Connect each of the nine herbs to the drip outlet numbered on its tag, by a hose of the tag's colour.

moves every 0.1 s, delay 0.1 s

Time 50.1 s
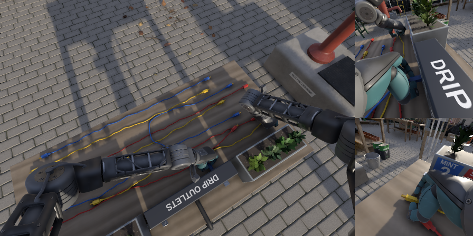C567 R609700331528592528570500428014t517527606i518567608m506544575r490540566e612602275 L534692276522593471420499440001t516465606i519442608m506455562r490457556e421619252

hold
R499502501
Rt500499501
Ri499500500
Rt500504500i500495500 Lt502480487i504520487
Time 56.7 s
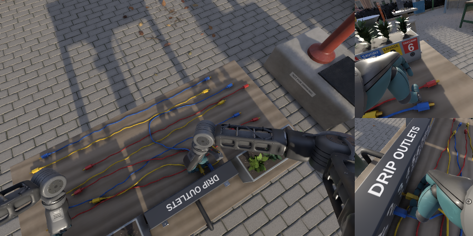C567 R525693272545588485418534454003t519534606i518558607m506546562r490544556e604615272 L389688225464592485459499591014t517474606i517432607m506457574r490460566e364583203

R502501496499499499500t501510495i502491496m500500501
Rt501511494i502489495
Rt502513493i503487494
R502501497500500500500t502515492i503486493
Rt502516491i500484491
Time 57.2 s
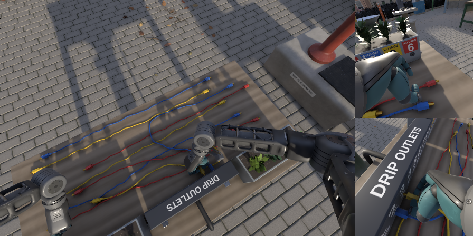C567 R525693271545588485418534454003t518534605i521559608m506546563r490544556e604615271 L388688225464592485459499591014t517474606i517432607m506457574r490460566e364583203

Rt503516491i499482488
R502501498500501500500t505522486i505477484
R504502496501503500500t505524485i505476482
R505502495501504501500t506525483i506475481
R506502494500504500500t506525484
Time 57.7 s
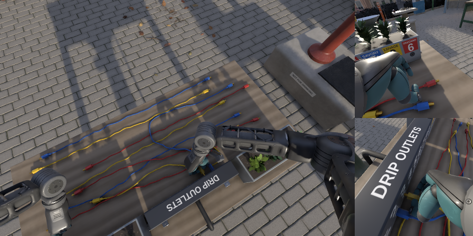C567 R525693271545588484417534456001t516535605i518558608m506546563r490544556e605615271 L388688225464592485459499591014t517474606i517432607m506457574r490460566e364583203

R506502492
R506502490500502500500
R506502491500502500500
R507502490500502500500
R507503489
